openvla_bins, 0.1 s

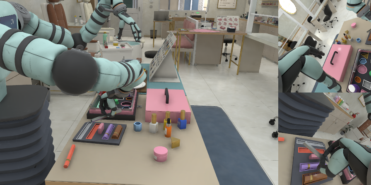R -115 86 866, -10 96 28, -67 -27 69, 1, tips 15 28 90, 15 47 91, 5 38 53. L -49 -240 1085, -2 94 35, -84 -20 50, 81, tips 13 10 103, 18 -89 104, 3 -90 105. Base. Camera 466, 2 -94 -35

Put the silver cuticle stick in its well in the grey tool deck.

121 128 130 128 113 123 0 128 128 128 128 128 128 128 128 128 128 128 128 128 128 128 255 128 128 128 128 128 128 128 128 128 128 128 128
